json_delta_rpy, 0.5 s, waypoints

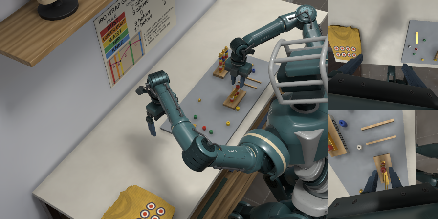R 422 -151 897, 1 0 -100, -99 -15 -1, 31. L 390 342 1087, 0 0 -100, 0 -100 0, 110. Base. Camera -439 1055 2289, 52 -46 -72, -73 -68 -10

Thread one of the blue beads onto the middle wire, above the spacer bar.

{"right": {"position": {"x": 12.6, "y": -62.2, "z": 28.5}, "rotation": {"roll": -0.1, "pitch": 0.0, "yaw": 0.0}}, "left": {"position": {"x": -0.2, "y": 0.1, "z": 0.1}}, "base": {"forward": -0.1, "left": -0.1, "turn_left": 0.0}}
